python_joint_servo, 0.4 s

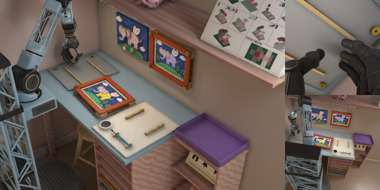R joints -16 40 29 106 -29 41 -57, 577 395 93, 2 0 -100, -48 88 -1, 35, tips 0 -30 176, 30 28 178, 0 28 178, -30 28 178. Torso joints 473. Base. Camera -567 -1775 1482, 52 63 -58, 77 -64 0
arm.servo_j([-0.273, 0.699, 0.507, 1.848, -0.514, 0.715, -0.999])
arm.gripper.move(0.035)
arm.move_thumb(0.000, -0.030, 0.176)
arm.move_index(0.030, 0.028, 0.178)
arm.move_middle(0.000, 0.028, 0.178)
arm.move_ring(-0.030, 0.028, 0.178)
torso.move(0.473)
base.move(0.000, 0.000, 0.000)

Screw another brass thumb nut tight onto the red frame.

arm.servo_j([-0.202, 0.817, 0.677, 1.723, -0.669, 0.827, -1.603])
arm.move_middle(0.000, 0.029, 0.178)
